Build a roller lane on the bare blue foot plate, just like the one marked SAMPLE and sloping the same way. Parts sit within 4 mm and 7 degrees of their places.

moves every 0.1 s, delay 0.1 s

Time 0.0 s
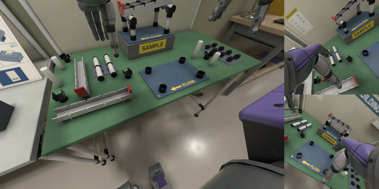C553 R563523330500600500456500590096t515488623i521606624m504606625r487607622e615490248 L477534323500600500544500410096t515512623i521394624m504394625r487393622e422497264 E474552

hold
R500497500e504504504 L500497500e500506504
R500490499e509507509 L501489499e501513510
R500481499e510504512 L501481500e503514512
R501476500501500500500e508499513 L500476500501500500500e506511511
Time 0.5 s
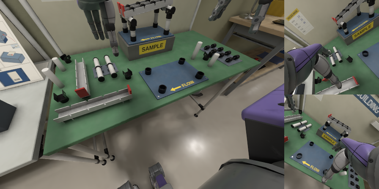C553 R563522330500600500456500590096t515488623i521606624m504606625r487607622e617494251 L477533323500600500544500410096t515512623i521394624m504394625r487393622e422502266 E474552

R500474500e506495513 L499475500e508508510
R500478500500500500500e505493512 L500479500e510507509
R500485501499500500500e505492510 L500486501499500500500e509506507
R499496502e503497508 L500497501e505505503
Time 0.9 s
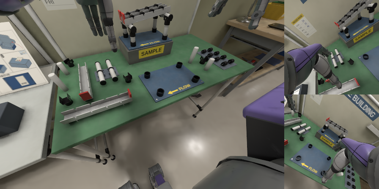C553 R562521332500600501456499590096t515488623i521606624m504606625r487607622e619502258 L476531325500600501544501410096t515512623i521394624m504394625r487393622e424515272 E474552

Re501501505
hold
hold
L500499500
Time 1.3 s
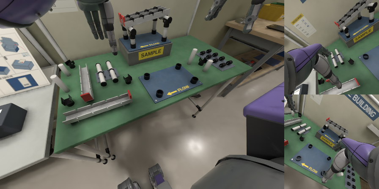C553 R562523333500600500456500590096t515488623i521606624m504606625r487607622e619503260 L476534325500600500544500410096t515512623i521394624m504394625r487393622e425518273 E474552

hold
B502497500
B505492500
B508487500
B511482500
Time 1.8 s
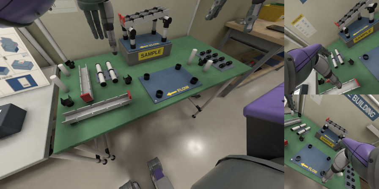C553 R562523333500600501456499590096t515488623i521606624m504606625r487607622e620503261 L476534326500600500544500410096t515512623i521394624m504394625r487393622e425518274 E474552

B514476500
B517472500
B519469500
B521467500
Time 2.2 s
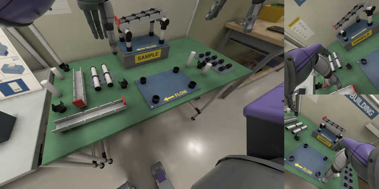C553 R562523333500600501456499590096t515488623i521606624m504606625r487607622e620503261 L476534326500600500544500410096t515512623i521394624m504394625r487393622e425518274 E474552

B522465500
B523463500
B523463500
B521465500
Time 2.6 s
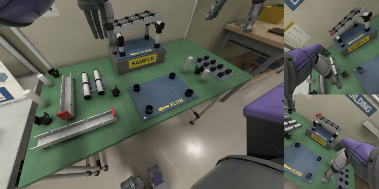C553 R562523333500600501456499590096t515488623i521606624m504606625r487607622e620503261 L476534326500600500544500410096t515512623i521394624m504394625r487393622e425518274 E474552

B520467500
B519469500
B517472500
B515476500
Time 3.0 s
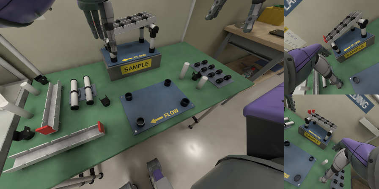C553 R562523333500600500456499590096t515488623i521606624m504606625r487607622e619503260 L476534326500600500544500410096t515512623i521394624m504394625r487393622e425518273 E474552

B513480500
B510485500
B506490500
hold
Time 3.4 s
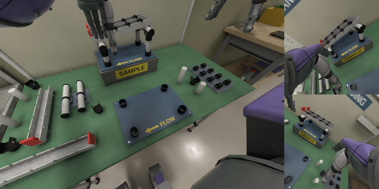C553 R562523333500600500456500590096t515488623i521606624m504606625r487607622e619503260 L476534325500600500544500410096t515512623i521394624m504394625r487393622e425518273 E474552

hold
hold
hold
hold
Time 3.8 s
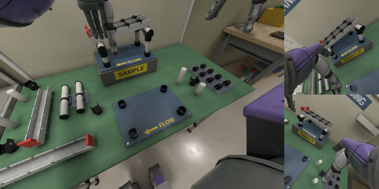C553 R562523333500600500456499590096t515488623i521606624m504606625r487607622e619503261 L476534326500600500544500410096t515512623i521394624m504394625r487393622e425518274 E474552

hold
hold
hold
E506500
E526500
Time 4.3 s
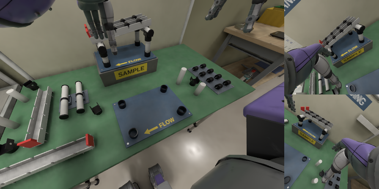C553 R562523333500600500456499590096t515488623i521606624m504606625r487607622e619503260 L476534326500600500544500410096t515512623i521394624m504394625r487393622e425518273 E474552

E549500
E560500
E549500
hold
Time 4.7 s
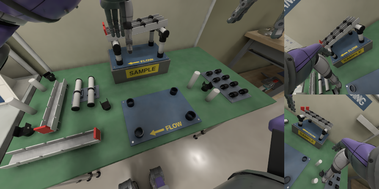C553 R577523322500600500471499596096t515488623i521606624m504606625r487607622e623503241 L491534328500600500529500404096t515512623i521394624m504394625r487393622e433518285 E483552

hold
hold
hold
hold
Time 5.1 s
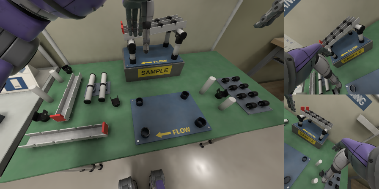C553 R586523314500600500480499598096t515488623i521606624m504606625r487607622e623503229 L501534329500600500520500402096t515512623i521394624m504394625r487393622e439518291 E489552

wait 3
Li501500500r500513502
Li502500500m501500500r500540494
Li502500500m502500500r502560468
Lm502500500r503549450
Lr503522454
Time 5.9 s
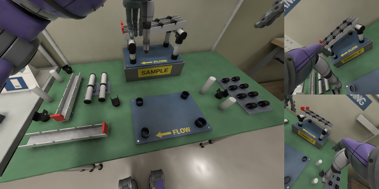C553 R586523314500600500480499598096t515488623i521606624m504606625r487607622e623503229 L501534329500600500520500402096t515512623i523395624m505394625r487438612e439518291 E489552

Lr501504476
hold
Lr500500498
hold
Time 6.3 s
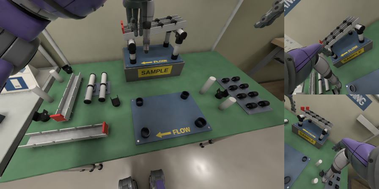C553 R586523314500600500480499598096t515488623i521606624m504606625r487607622e623503229 L501534329500600500520500402096t515512623i523394624m506394625r490460567e439518291 E489552

Ri501500500r500487501
Ri502500500m501500500r500460494
Ri502500500m502500500r502440468
Rm502500500r503451451
Rr503478454
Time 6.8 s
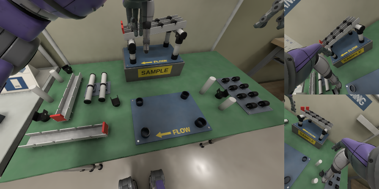C553 R586523314500600500480499598096t515488623i523605624m505606625r487562612e623503229 L501534329500600500520500402096t515512623i523394624m506394625r490460566e439518291 E489552

Rr501496476
hold
Rt500501500i500497501m500499500r500500498 Lt500499500i500503501m500501500
R500508504500497500500t500506501i500490501m500493500 L491502502t500494501i500510501m500507500e489497497
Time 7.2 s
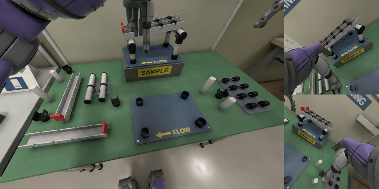C553 R586523314500600501480499598096t515488623i523606624m506606625r490540567e623503229 L501534329500600500520500402096t515512623i523394624m506394625r490460566e439518291 E489552

R499520509500493500500t500511501i500486501m500488500 L478504505t500488501i500514501m500512500e475491492
R499533514500489500500t500515501i501488500m500488500 L465509508t500486501i501512500m500512500e460487486
R499541517500487500500t500513500i501489500m500488500 L458513509t500488500i501511500m500512500e454487480
R498545518500486500500t500512500i500489500m500488500 L455515509t500489500i500511500m500512500e456491478
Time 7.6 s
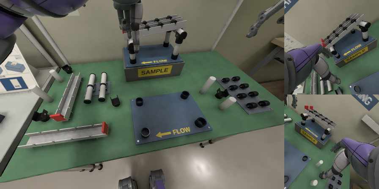C553 R586531317500600500471500596079t515499624i523591626m506595625r490540566e624507231 L492536331500600500520500402078t515500624i523409626m506405625r490460566e429515288 E489552

R499547519500485500500t500507500i500490500m500488500 L454516509t500488500i500510500m500512500e459503479
R499547519500485499500t500506500i500496500m500495500 L453516510t500494500i500504500m500505500e463511481
R499548519500485499500t500504500i500498500m500495500e502508511 L452518510t500496500i500503500m500505500e467516480
R499544517500487500500t500504500i500499500e501514519 L455517509t500501500i500501500m500501500e471515480
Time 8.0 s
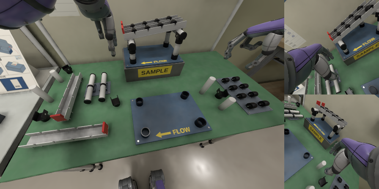C553 R585551326500600500451500587055t515511624i524579626m506581625r490540566e626514238 L472543335500600500520500402053t515487624i524421626m506419625r490460566e411515279 E489552

R499543516500488500500t500503500i500497500 L457515509t500492499i499506499m500505499r500500499e475514481
R499534513501490500500t500499500i500499500 L467512508t500498500i500501500m500501500r500499500e481510484
R500525507500494500500t500501500 L477510505i500499500
R500512503 L487504502
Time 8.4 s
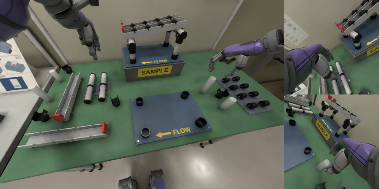C553 R585569332500600500436500576049t515514624i524578626m506579625r490540566e626520246 L455549339500600500519500402044t515483624i523424625m506422625r490460566e400521271 E489552

R500505500
Lr500501500
hold
hold
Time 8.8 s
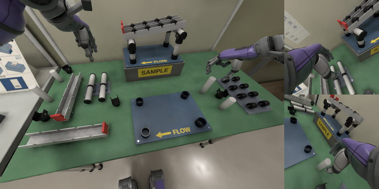C553 R585572333500600500434500575048t515515624i524578626m506579625r490540566e626521247 L451550339500600500520500402048t515485624i524422625m506421625r490459566e398522269 E489552

R500508500t500501500i500498500m500499500
R500516500t500505500i500494500m500495500
R500521500
R500523500t500504500i500494500m500495500
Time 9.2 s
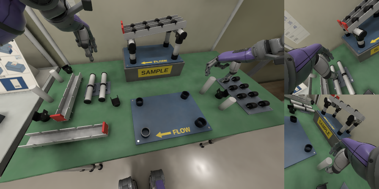C553 R585576333500600500434500575045t515517624i524575626m506577625r490540566e626521247 L451550339500600500520500402048t515485624i524422625m506421625r490460566e398522269 E489552

R500518500t500504500i500494500m500495500
R500513500t500504500i500494500m500495500
R500506500t500504500i500494500m500495500
Rt500504500i500494500m500495500
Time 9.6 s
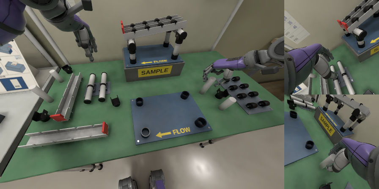C553 R585583333500600500434500575032t515522624i524567626m506570625r490540566e626522248 L451550339500600500520500402048t515485624i524422625m506421625r490460566e398522269 E489552

Rt500504500i500494500m500495500
Rt500505500i500493500m500495500
Rt499500500i500499499m500495500
Rt500499500m500495500
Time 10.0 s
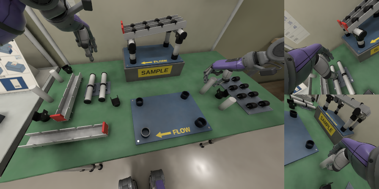C553 R585584333500600500434500575023t515525625i524562626m506564626r490540566e626522248 L451550339500600500520500402048t515485624i524422625m506421625r490460566e398522269 E489552

Rt500506499i499495499m500499499
Rt501513497i499492498m500498498r500501498
Rt501515497i499491498m500497498r500500497
Rt502513497r500500497
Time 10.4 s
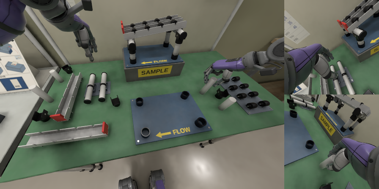C553 R585584333500600500434500575022t514525625i524561626m506562625r490540566e626522248 L452550339500600500520500402048t515485624i524422625m506421625r490460566e398522269 E489552

R500498500m500495498r500500497 L498500500
R498488499500499500500r500500497 L486504503
R494478498500498500500t502513497r500500497 L472508506
R482474495500495500500 L459514508
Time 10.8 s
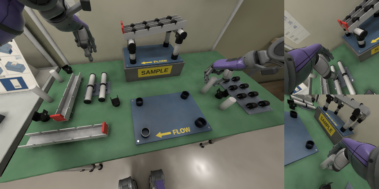C553 R584582333500600500434500575021t514526624i525560626m506562625r490540561e626521248 L449551340500600500520500402048t515485624i524422625m506421625r490460566e397522268 E489552

R470476491500492500500r500501497 L452517510
R463480489500490500500 L448519511e484509479
R461486489500489500500 L449519511e486507480
R460492488499489500500t503513497i498491497r500501498 L448520511
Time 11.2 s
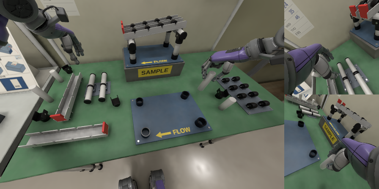C553 R573572329500600500426500568021t514526624i525560626m506562625r490541558e626522249 L430558344500600500519500402048t515485624i524422625m506421625r490460566e391527260 E489552

R463499489499490500500 L449520510
R473505492500493500500 L447520511
R486509496500496501500r499501499 L448519511
R495507498 L449519510
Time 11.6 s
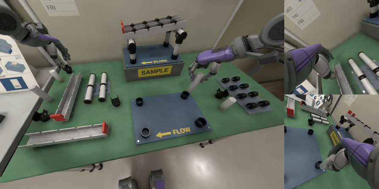C553 R559571325501600500418501557021t515526625i525560626m506562625r490542556e625527255 L408566349501600500519500402048t515485624i524422625m506421625r490460566e387531255 E489552

Rt502514497i497491497r500501500 L450519510e500504500
R500500500 L451519511
Ri498490497 L454518510
Rt502515496 L467516507
